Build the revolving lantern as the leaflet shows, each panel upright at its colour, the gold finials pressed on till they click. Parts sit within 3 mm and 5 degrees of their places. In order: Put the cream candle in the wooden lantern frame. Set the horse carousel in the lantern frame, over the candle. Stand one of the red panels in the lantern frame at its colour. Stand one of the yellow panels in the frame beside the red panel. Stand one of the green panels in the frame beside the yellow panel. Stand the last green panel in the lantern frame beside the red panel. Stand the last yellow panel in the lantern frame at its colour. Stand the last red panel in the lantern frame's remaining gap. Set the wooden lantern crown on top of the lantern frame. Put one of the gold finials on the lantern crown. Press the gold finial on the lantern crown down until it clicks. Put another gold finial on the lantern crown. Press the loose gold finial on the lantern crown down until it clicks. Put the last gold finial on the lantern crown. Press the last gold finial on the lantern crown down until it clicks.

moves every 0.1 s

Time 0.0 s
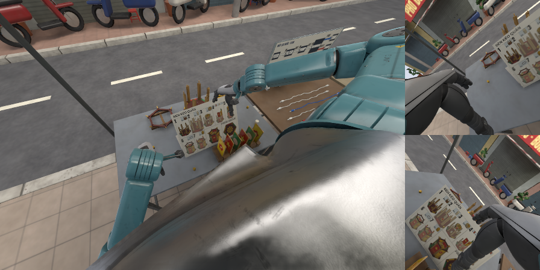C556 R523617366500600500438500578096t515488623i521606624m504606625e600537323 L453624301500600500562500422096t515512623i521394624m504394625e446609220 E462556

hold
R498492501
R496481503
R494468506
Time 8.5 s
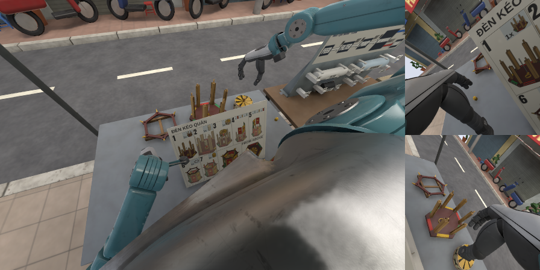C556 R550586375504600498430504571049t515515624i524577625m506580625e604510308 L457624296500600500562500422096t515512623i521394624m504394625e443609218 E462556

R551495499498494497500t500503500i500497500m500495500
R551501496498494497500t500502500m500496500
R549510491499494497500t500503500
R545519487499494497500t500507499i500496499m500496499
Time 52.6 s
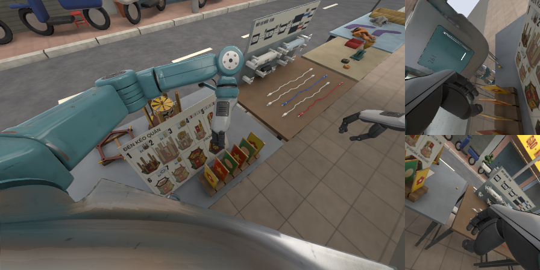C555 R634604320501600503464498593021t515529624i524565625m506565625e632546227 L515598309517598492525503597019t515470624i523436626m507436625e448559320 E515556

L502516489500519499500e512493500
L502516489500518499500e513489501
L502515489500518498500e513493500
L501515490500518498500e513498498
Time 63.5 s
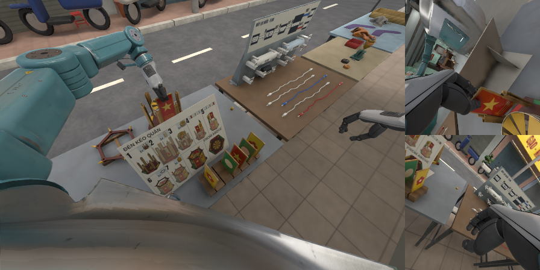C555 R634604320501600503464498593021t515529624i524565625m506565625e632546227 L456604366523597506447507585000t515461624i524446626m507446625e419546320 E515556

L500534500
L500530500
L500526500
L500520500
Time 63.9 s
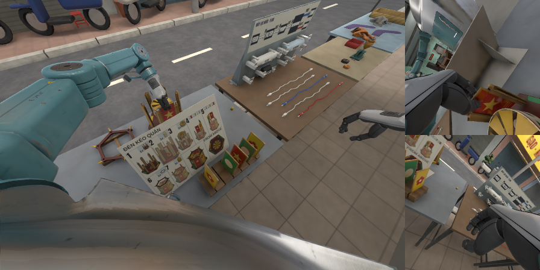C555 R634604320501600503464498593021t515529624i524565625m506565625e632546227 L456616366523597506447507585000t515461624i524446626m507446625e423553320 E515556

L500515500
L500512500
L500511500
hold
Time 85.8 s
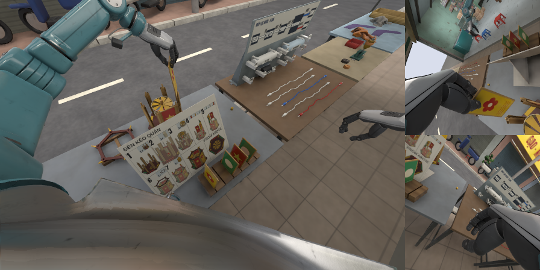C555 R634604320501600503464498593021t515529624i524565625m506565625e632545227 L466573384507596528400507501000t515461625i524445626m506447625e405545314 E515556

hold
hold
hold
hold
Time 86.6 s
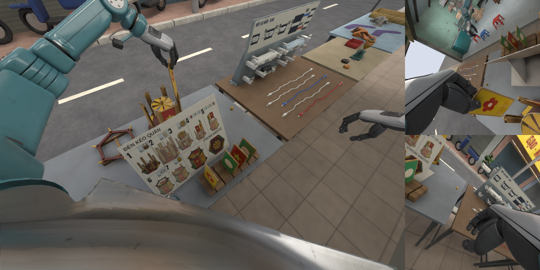C555 R634604320501600503464498593021t515529624i524565625m506565625e632546227 L465576384505597525400505502000t515461625i524445626m506447625e407546315 E515556

L501513500497502502500
L500512500
L500511500
L500511500
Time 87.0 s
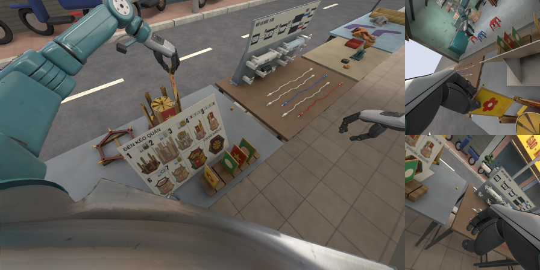C555 R634604320501600503464498593021t515529624i524565625m506565625e632546227 L466581384504597522400503504000t515461625i524445626m506447625e409547316 E515556

L500510500e498501499
L500505500
hold
hold
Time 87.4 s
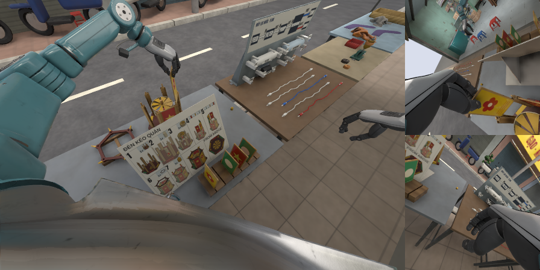C555 R634604320501600503464498593021t515529624i524565625m506565625e632546227 L466584384504597522400503504000t515461625i524445626m506447625e408548315 E515556

hold
hold
L500510500
L500520500500499500500
L500526500
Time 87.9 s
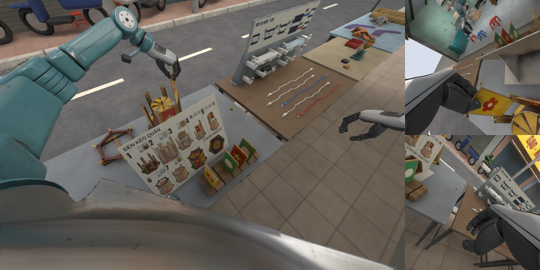C555 R634604320501600503464498593021t515529624i524565625m506565625e632546227 L466589384503597522400503503000t515461625i524445626m506447625e408549315 E515556

L500529499
L500532499
L500534500i499503498
L500535500
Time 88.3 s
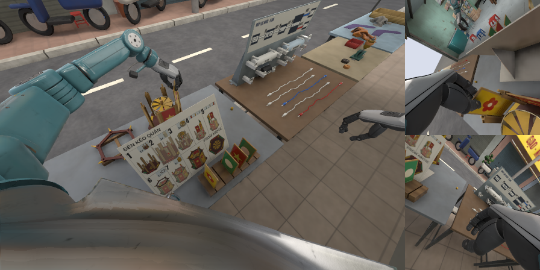C555 R634604320501600503464498593021t515529624i524565625m506565625e632546227 L466603384504597522400503503000t515462625i524446626m506447625e409556314 E515556

L500535500
L500531500
L500527500
L500521500e503505500
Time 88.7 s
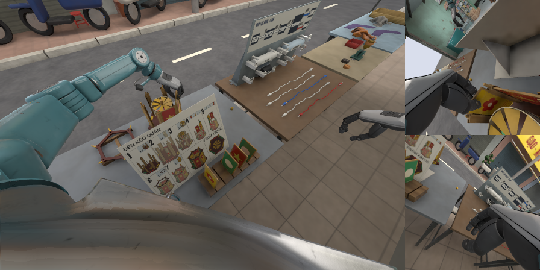C555 R634604320501600503464498593021t515529624i524565625m506565625e632545227 L466616384504597522400503503000t515462625i524446625m506447625e411562313 E515556

L500516500e502503500
L499512500
L499510500
L500507500
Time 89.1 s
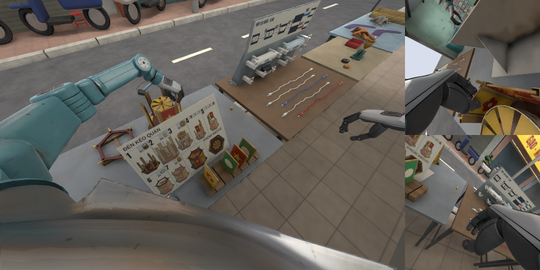C555 R634604320501600503464498593021t515529624i524565625m506565625e632545227 L466621384504597522400503503000t515461625i524445625m506447625e412563313 E515556

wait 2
L499499500t500496499i500502500m500503499
Lt500499500i500501500m500501500
L500499500t500501500i500499500m500499500
L500497500t500501500
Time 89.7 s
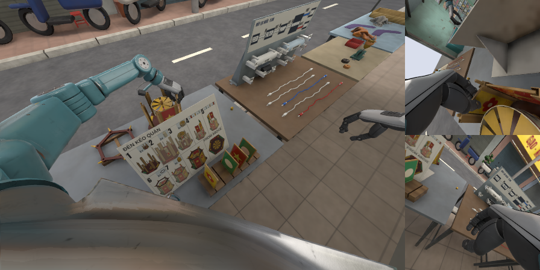C555 R634604320501600503464498593021t515529624i524565625m506565625e632545227 L466621383503597522400503503002t515462625i524445626m506446626e412563313 E515556

L500492500t500502500i500498500m500498500
L500486500t500503500i500497500m500498500
L500481500t500506500i500494500m500494500
L500480500t500507500i500493500m500492500
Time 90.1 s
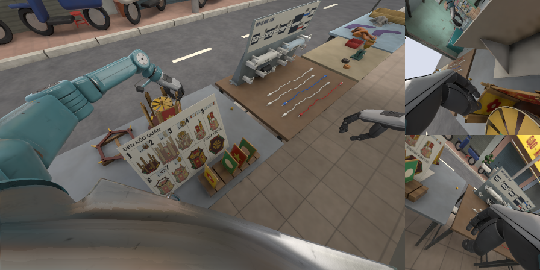C555 R634604320501600503464498593021t515529624i524565625m506565625e632545227 L466615384504597522400503503008t515465625i524441625m506443626e411561313 E515556

L500482500
L500485500
L500491500
hold
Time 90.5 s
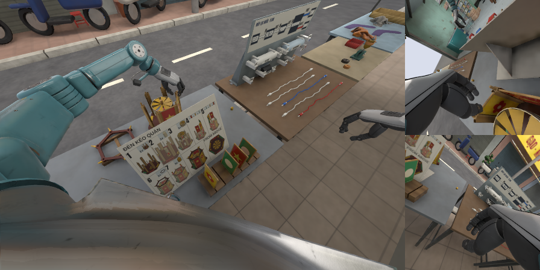C555 R634604320501600503464498593021t515529624i524565625m506565625e632545227 L466609384503597522400503503019t515470625i524436625m506436626e410559313 E515556

hold
hold
L507493492500498500500
L514485482499496501500
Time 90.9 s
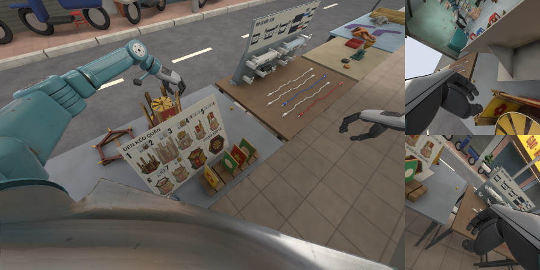C555 R634604320501600503464498593021t515529624i524565625m506565625e632545227 L468607381503598522400503501019t515470625i524436625m506436626e408558313 E515556

L520478474498494501500
L524474469497492500500
L527473465496491500500e488486496
L528474464496491499500e492486498
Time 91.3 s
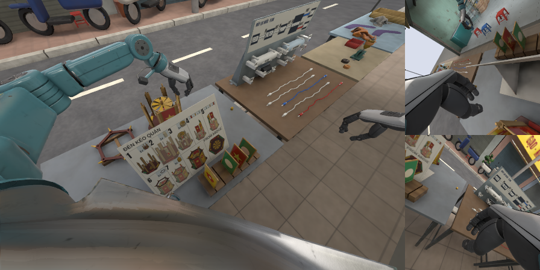C555 R634604320501600503464498593021t515529624i524565625m506565625e632546227 L478596368500598518401502489019t515470625i524436625m506436626e402554311 E515556

L529477463497491499500
L530482462497491500500
L531488461496491500500
L532494459496491499500
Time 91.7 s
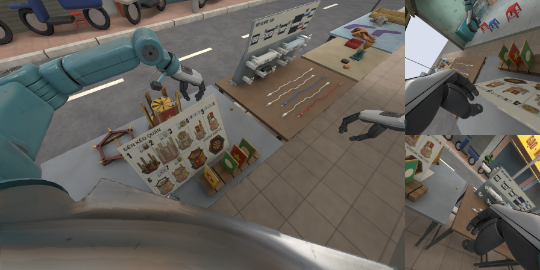C555 R634604320501600503464498593021t515529624i524565625m506565625e632546227 L491590351498599514403501476019t515470625i524436625m506436626e403551312 E515556

L532498458496492499500
L532500459496492499500
L532504460496491499500
L531509460497491499500
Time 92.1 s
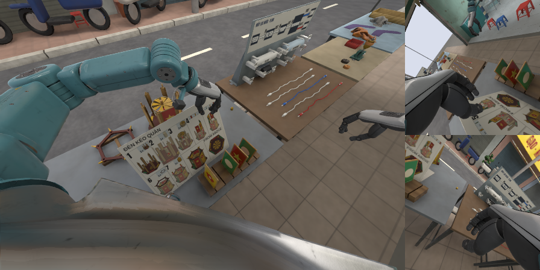C555 R634604320501600503464498593021t515529624i524565625m506565625e632546227 L505591333497600509407501464019t515470625i524436625m506436626e410553315 E515556

L530516461497491499500e528512509
L528523463497491499500
L526529466497491499500
L525532467497491498500
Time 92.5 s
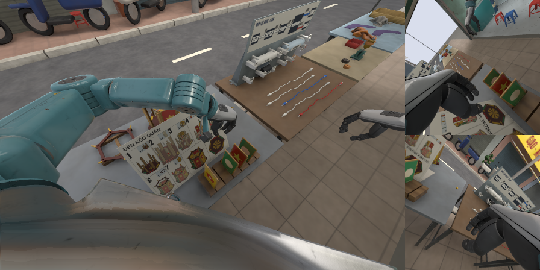C555 R634604320501600503464498593021t515529624i524565625m506565625e632545227 L517601317498600505413500451019t515470625i524436625m506436626e423560318 E515556

L524533468497491498500
L523531470497492499500
L519526476498493499500
L513519483498495499500
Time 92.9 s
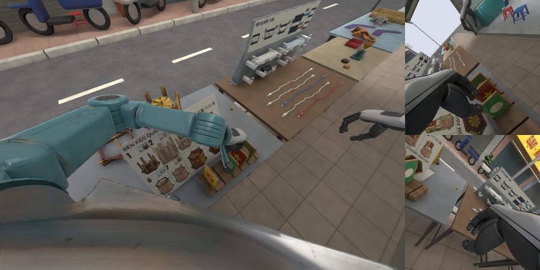C555 R634604320501600503464498593021t515529624i524565625m506565625e632545227 L526613305500600501419500442019t515470625i524436625m506436626e436572315 E515556

L506510491
L502503497
hold
hold
hold
